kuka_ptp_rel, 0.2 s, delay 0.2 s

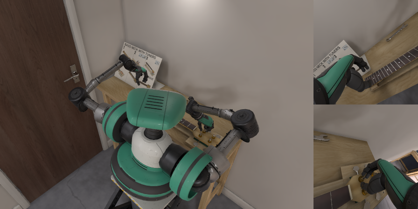R joints 117 11 -115 103 79 -91 135, 467 -14 936, -1 1 -100, 70 -71 -1, 17, tips 14 30 124, 25 63 125, 6 62 126, -10 43 57, -22 42 52. L joints 111 103 -83 114 89 -74 11, 417 463 1080, -1 0 -100, -100 1 1, 33, tips 15 -23 124, 23 -71 125, 6 -71 125, -10 -40 66, -21 -39 60. Torso joints 249. Base. Camera -370 -400 1890, 56 51 -65, 68 -73 0

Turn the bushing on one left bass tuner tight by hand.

R: PTP_REL {A1 1.08, A2 8.28, A3 -2.70, A4 3.93, A5 -5.70, A6 16.57, A7 -22.10}
R: GRIP(18.3)
R: SET_ring({ring_x 0.1, ring_y 1.9, ring_z 0.3})
R: SET_little({little_x 0.9, little_y -1.9, little_z 2.3})
L: PTP_REL {A1 -0.14, A2 -0.10, A3 -0.20, A4 -0.11, A5 -0.09, A6 0.21, A7 -0.01}
L: GRIP(33.3)
SET_torso({t1 1.0})
